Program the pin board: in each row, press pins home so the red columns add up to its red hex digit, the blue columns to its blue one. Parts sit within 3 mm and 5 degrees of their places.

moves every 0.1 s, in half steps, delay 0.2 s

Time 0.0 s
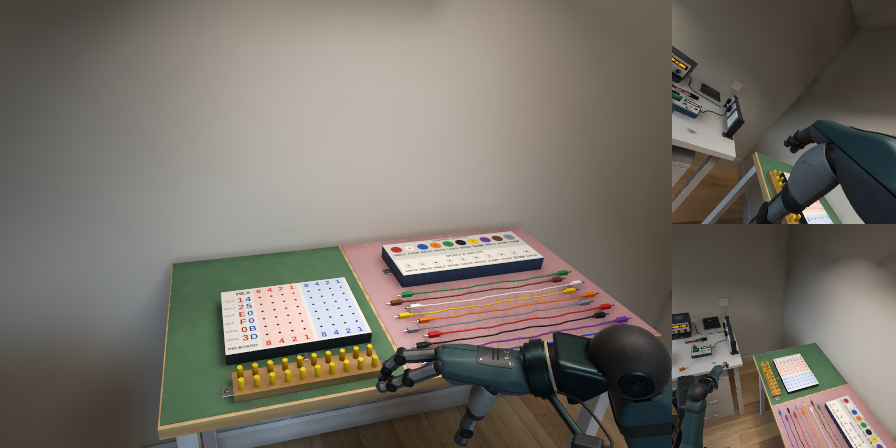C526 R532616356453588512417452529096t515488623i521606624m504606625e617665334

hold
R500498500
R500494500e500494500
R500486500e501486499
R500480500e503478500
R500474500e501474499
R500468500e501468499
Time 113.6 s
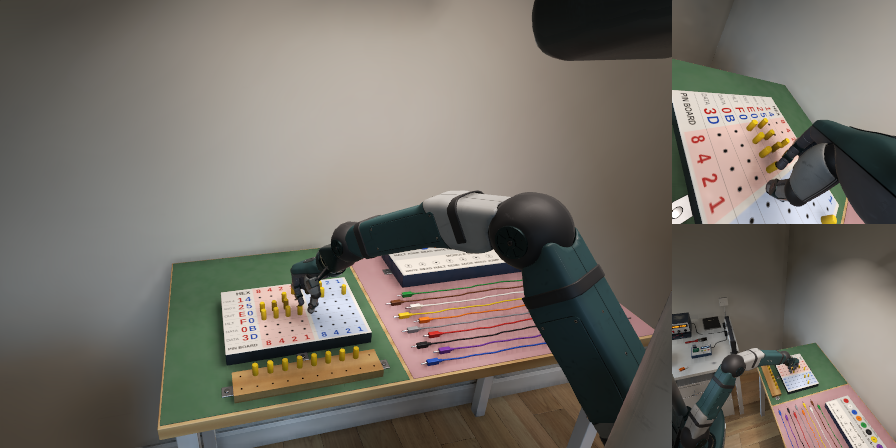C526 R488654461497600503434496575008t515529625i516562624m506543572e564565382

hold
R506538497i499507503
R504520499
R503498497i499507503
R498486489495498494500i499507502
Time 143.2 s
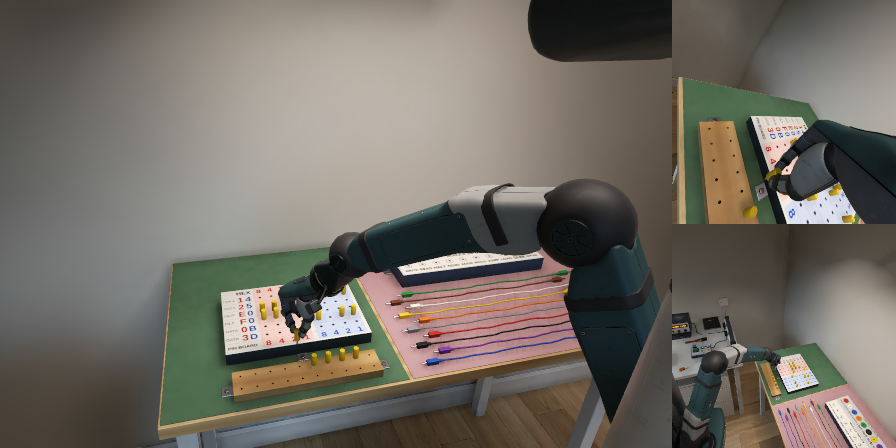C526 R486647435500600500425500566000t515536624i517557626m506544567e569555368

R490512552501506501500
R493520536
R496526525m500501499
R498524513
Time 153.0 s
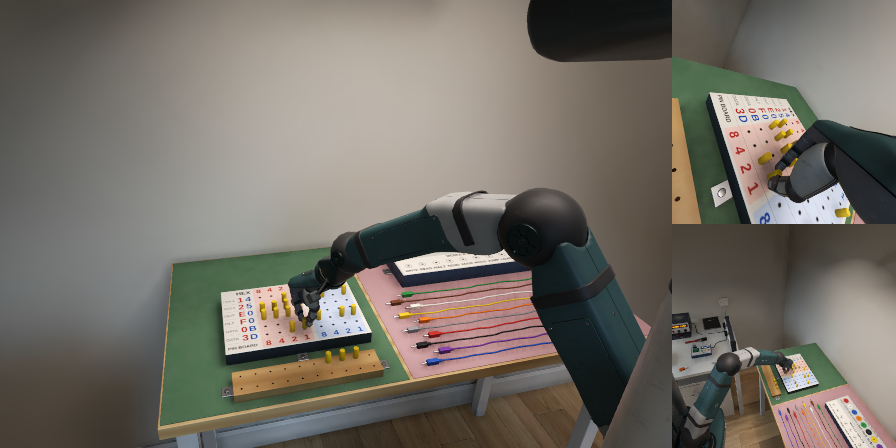C526 R489656451500600500431500572004t515533624i516558626m507545563e565561377

R515480489t500498500i499505500m500499507
R519488485500502500500i500502500m500500504
R516496488i500499500m500500503
R510508493m499500502
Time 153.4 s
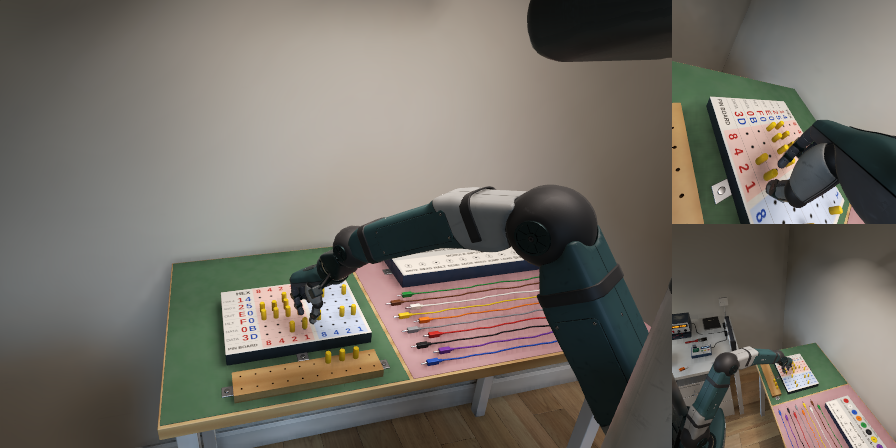C526 R490652450500600500431500572011t515528624i515565625m507542567e567559375

R504522499
R501532499m500500502
R503540497m500500502
R503542497m500500502
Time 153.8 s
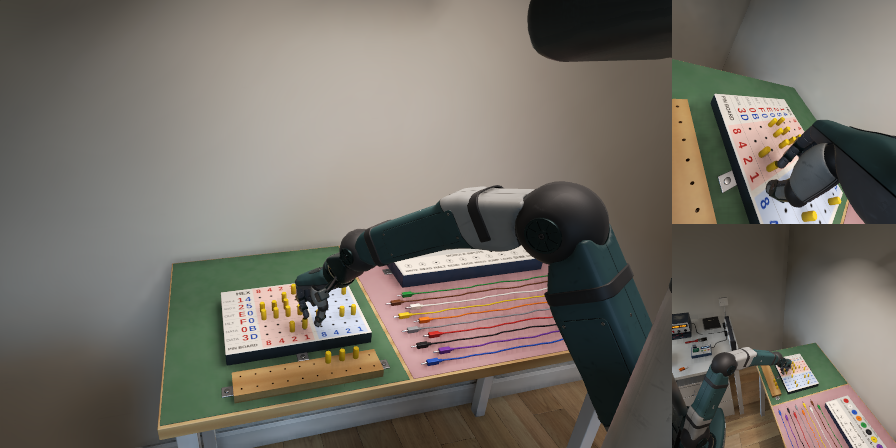C526 R492653448499600501431499573010t515528624i515564625m506543570e569558374

R504542496i500502501m500500502
R504542496
Ri499503502m500501502
Ri499504503
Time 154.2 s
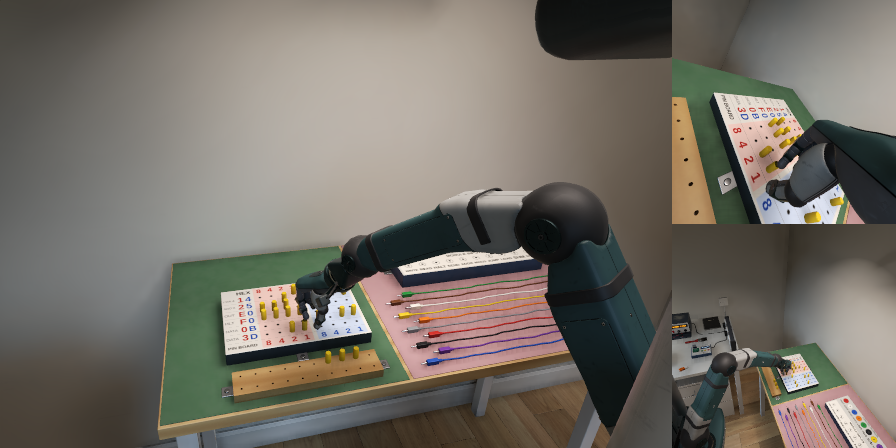C526 R492654449497600503431496573009t515528624i515563624m506542573e568558374

R506538495
R506520495
R506500495i499505502
R509488489
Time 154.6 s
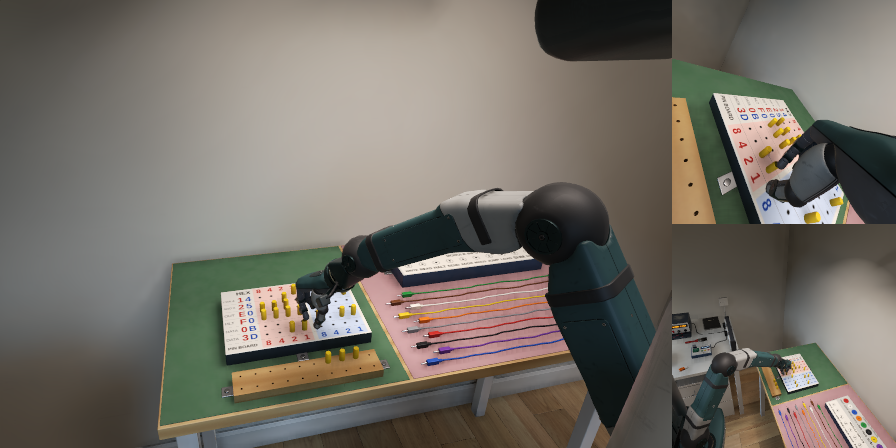C526 R492654448497600503431496573010t515528624i515563625m506543574e568558374

R512476478497498497500i500502501
R520476460i500498499
R525486447499496499500
R530500443499496499500
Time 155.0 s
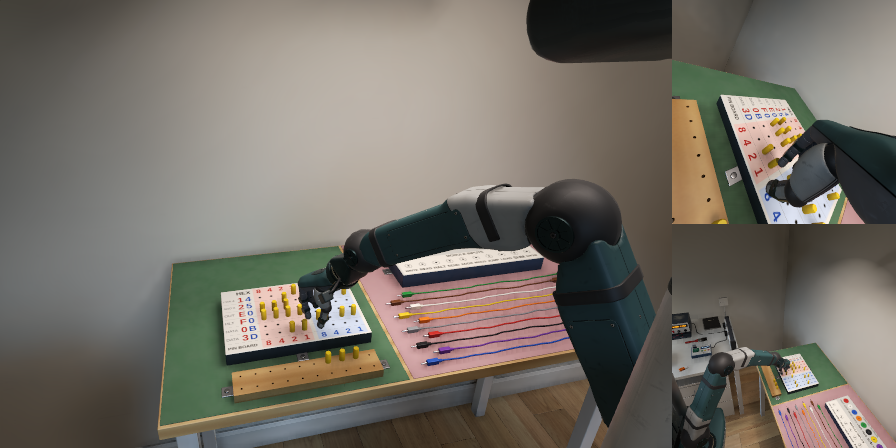C526 R495650443499600500431499572012t515529624i515567627m506543574e572555369

R528514445500496500500i500499499
R521530457500496500500
R514540471
R506536486
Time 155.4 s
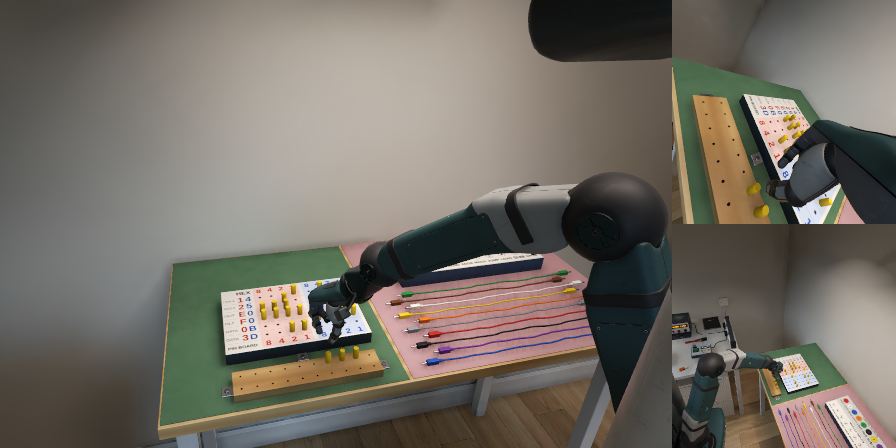C526 R501653432500600501428499570010t515528624i515564625m506544574e577551363

R502526496
R499516499
R500508500
hold
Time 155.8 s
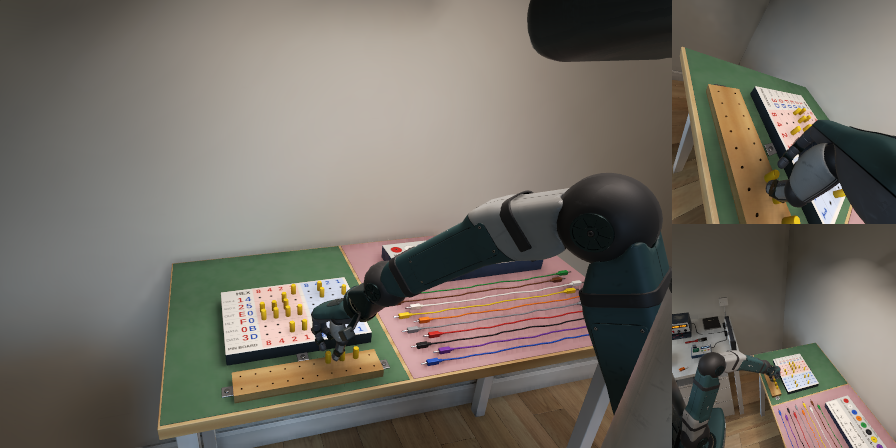C526 R502659430500600500428500569010t515528624i515564625m506544574e575552364

R500502500
hold
hold
hold
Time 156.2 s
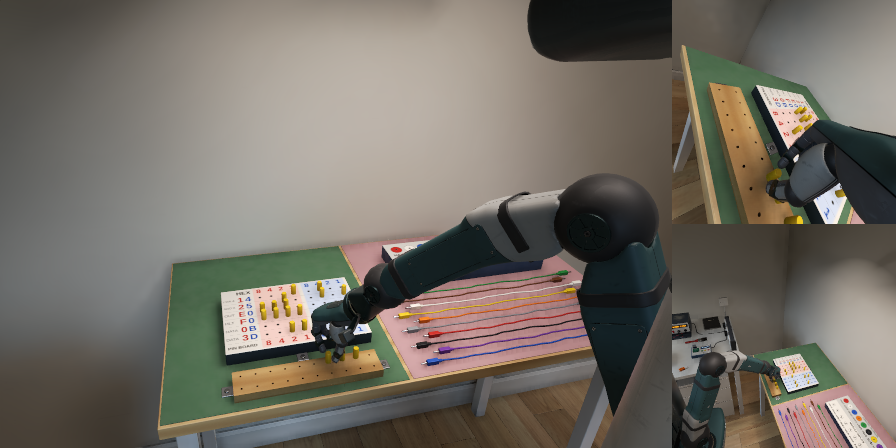C526 R502660430500600500428500569010t515528624i515564625m506544574e575552365

R500502500t500505500i500496500
R501502499
R501502499i500496500
Rt500504500i500496500
Rt500504500i500496500
R500498500t500504500i500495500
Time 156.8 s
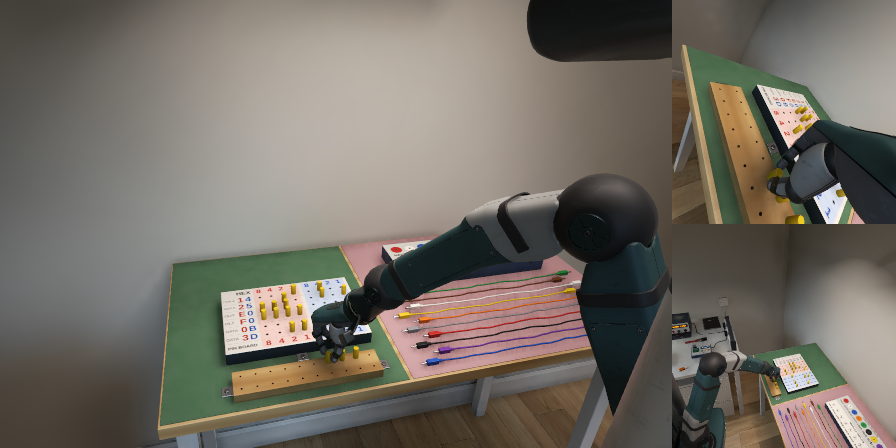C526 R502660430500600500428500569004t515533624i515561625m506544574e575552365

R500490500t500502499i500497499
R500482500t501507497i501492497m500500498
R500470500t501513495i502488495m500500497
R500460500t501514495i502487495m500500497
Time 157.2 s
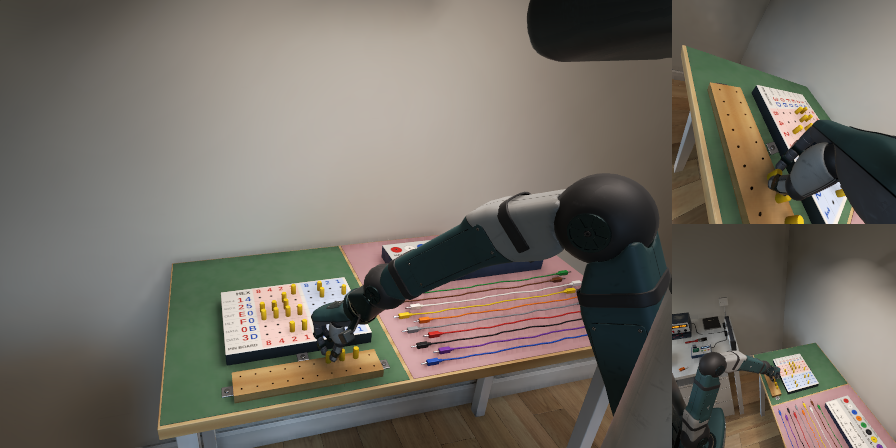C526 R502659430500600500428500569001t515534625i516558626m506544574e576551364

R500456508m500500497
R496460520500502500500t502513496m500500497
R494470535500504500500m500500497
R492480548499506499500m500500497
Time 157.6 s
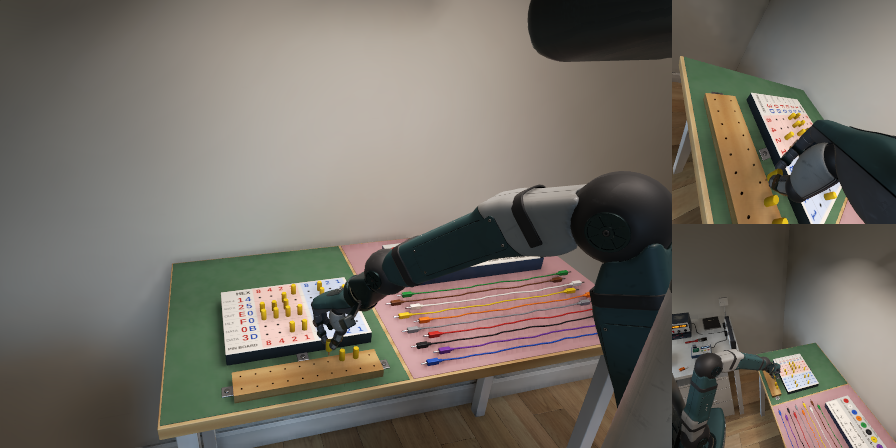C526 R502651430500600500428500570000t515536624i516557625m507544571e578550362

R488490562500508500500
R488498567500508500500m500500497
R490506563500506500500
R493512555501506501500m500500497
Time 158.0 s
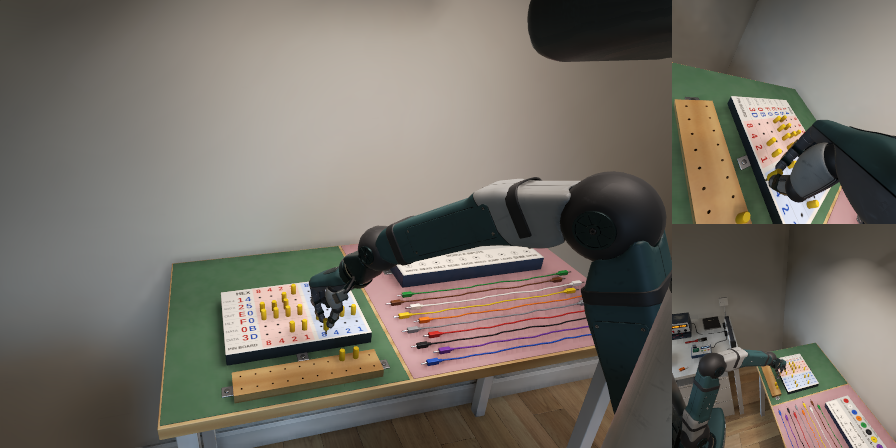C526 R500646440500600500431500573000t515536624i516557625m507544568e576552366

R495520539501504501500
R496526525
R499522514m500501498
R501514504
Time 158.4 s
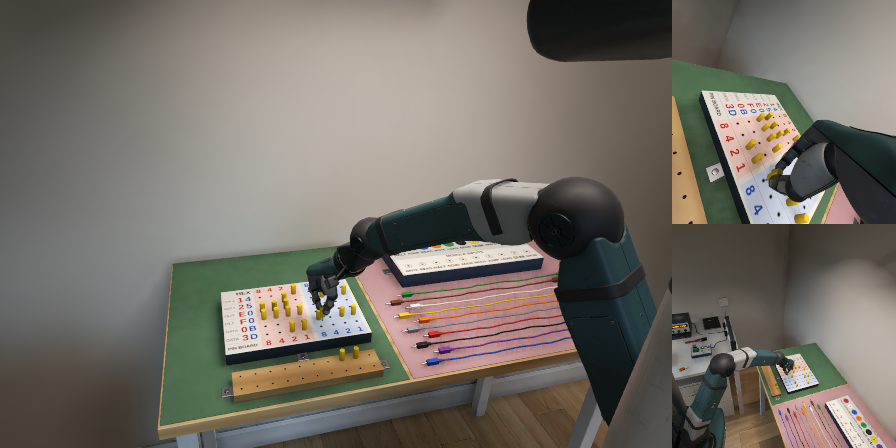C526 R498650452500600500435500576000t515536624i516557625m507544564e571558374

R503506500
R501502499
R500500500500500500500
hold
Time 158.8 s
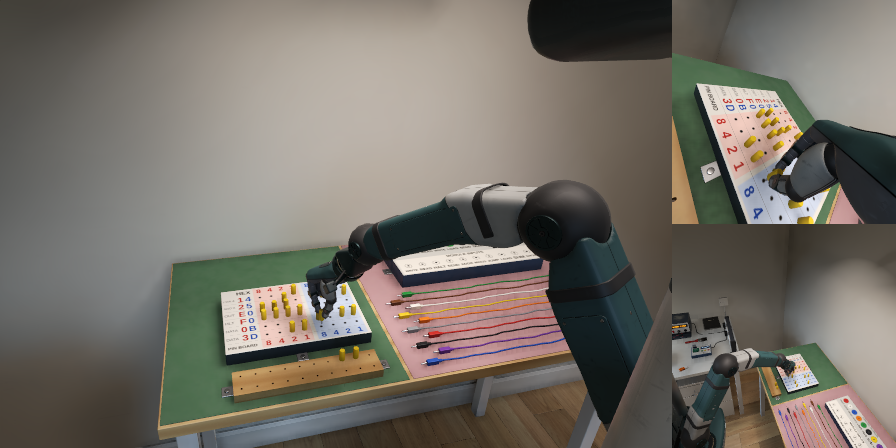C526 R498653454500600500435500576000t515536624i516557625m507545563e570558375

hold
R500504500
R500510500
R500514500
R500516500
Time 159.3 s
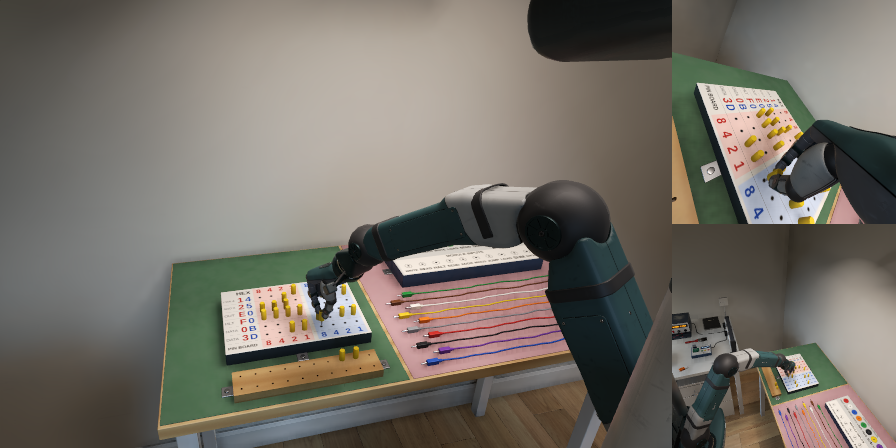C526 R498654454500600500435500576000t515536624i516557625m507545563e570558376

R501518499
R503518497
R501512499
hold
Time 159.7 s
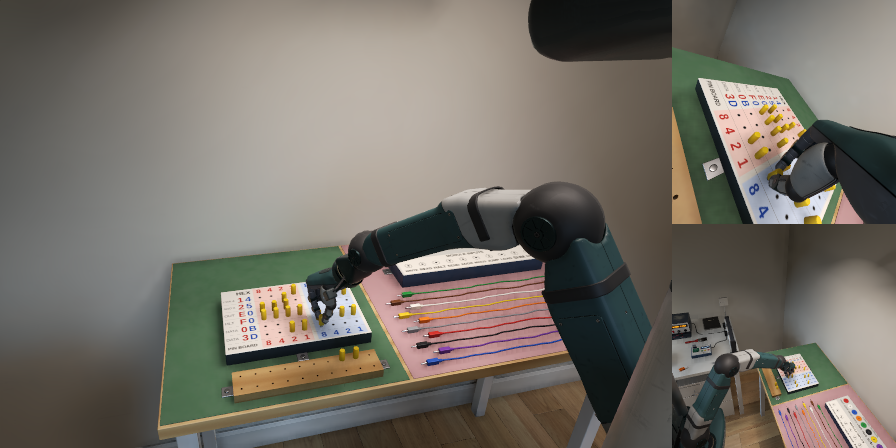C526 R498656453500600500435500576000t515536624i516557625m507545563e569559376

hold
R501502499t501507498i501494498
R501500499t500501500i500500501
R501498499t500498500i500502500
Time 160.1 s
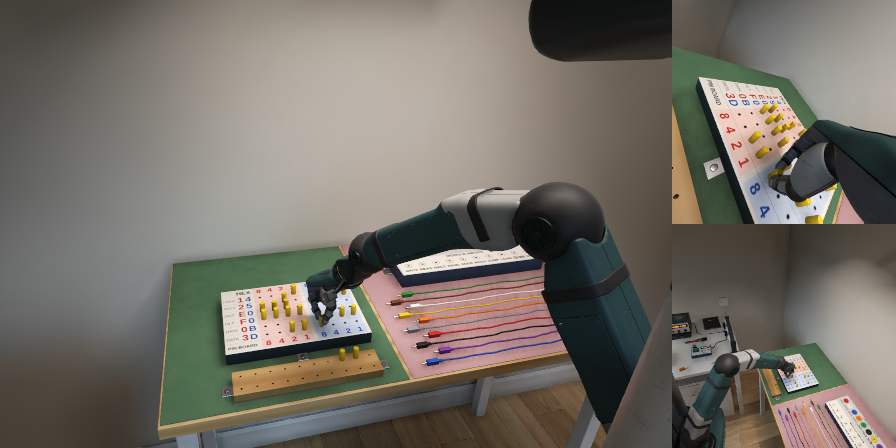C526 R498656453500600500435500576001t515536624i516558625m507545563e569559376

R501492499t500496500i500503500
R503484497t500495500i500503499
R506476495
R513480491t500498500
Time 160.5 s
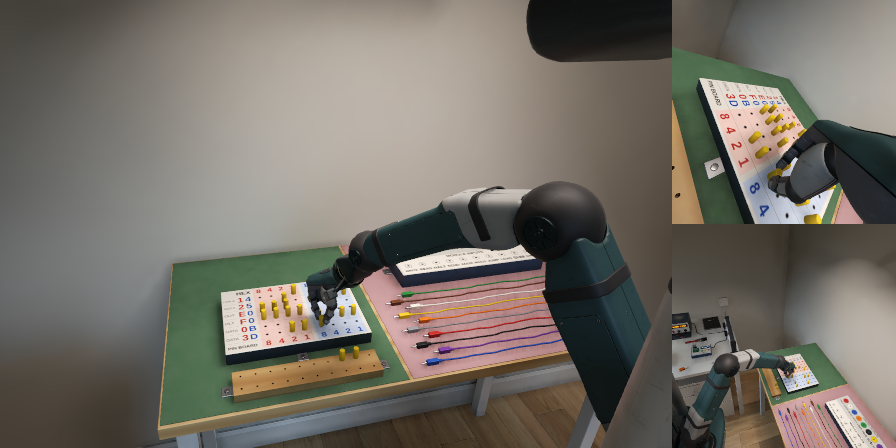C526 R498655453500600500435500576006t515532624i516561625m507545563e570558375

R516486488i499502500m500500502
R515498489t500499500m500499507
R507508493m500499505
R503522497i500501500m499499507
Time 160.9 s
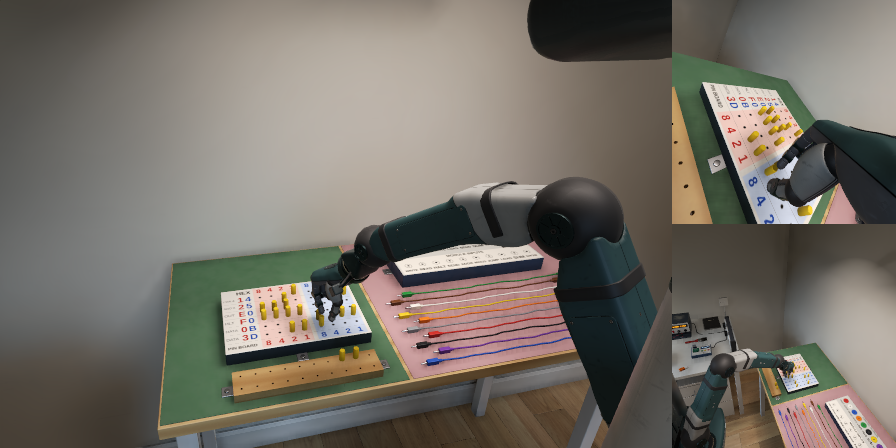C526 R501652451500600500435500576008t515531624i515563625m507545564e572556373

R501530499m499500505
R504540499i500502501m500500505
R504542499m500500502
R504542496i499504502m500500501
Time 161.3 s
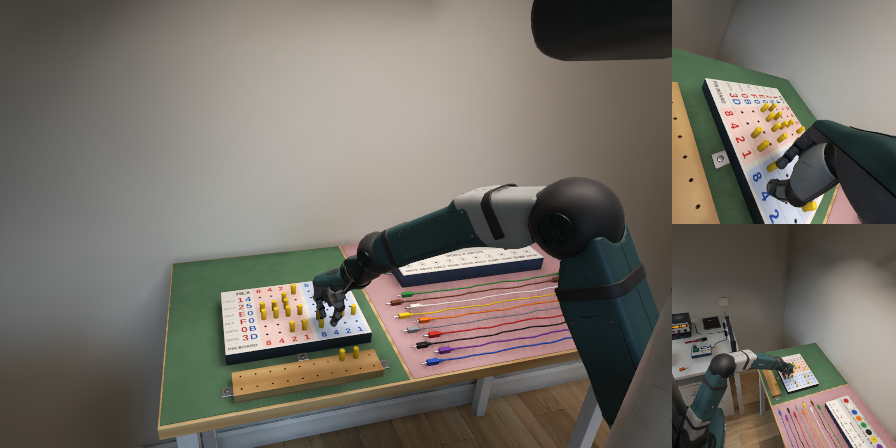C526 R501654451499600502435498576008t514530624i516561624m506544572e572556374

R504542496493500495500i499505502
Ri499506503
Rt501499500i499508503
R506538495i499509503
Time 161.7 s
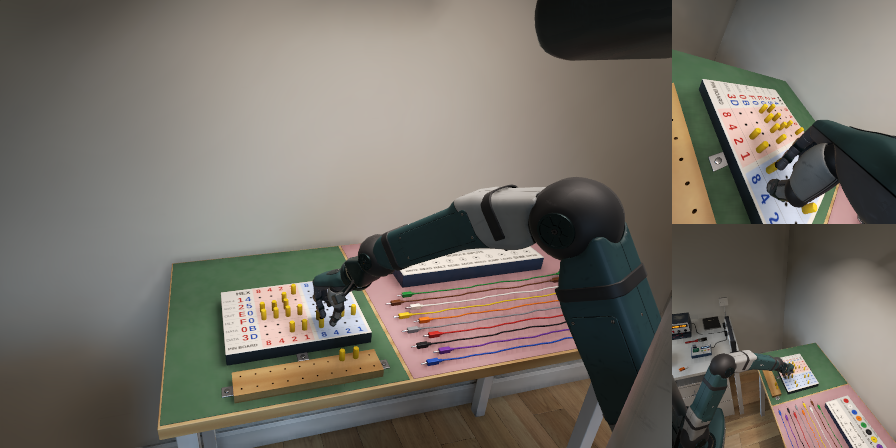C526 R501654451497600503435496576007t514530624i516560624m506543573e572557374

R506520495i499510503
R506500495i499510503
R508486488i499508502
R511476479i499506501
R518476460499496499500i500497499m500500501
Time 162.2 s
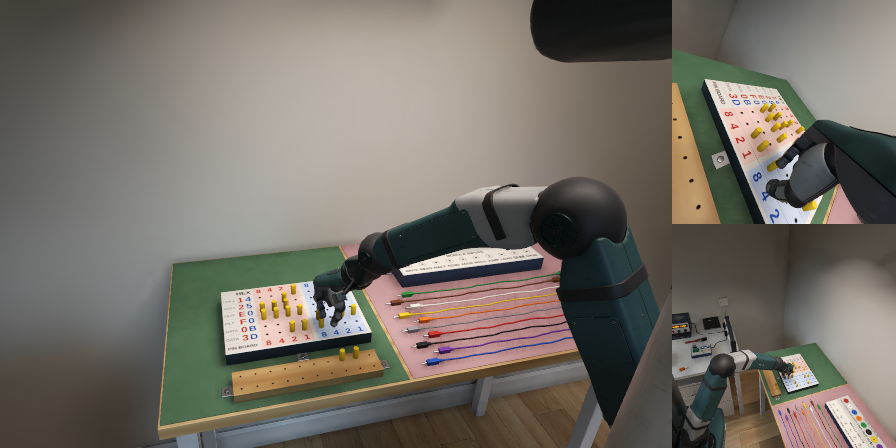C526 R501654450499600501435499576011t515529624i515565626m506544573e573556373

R521486446i501495499
R523502442500496500500
R523516442500494500500i500497499
R516528455
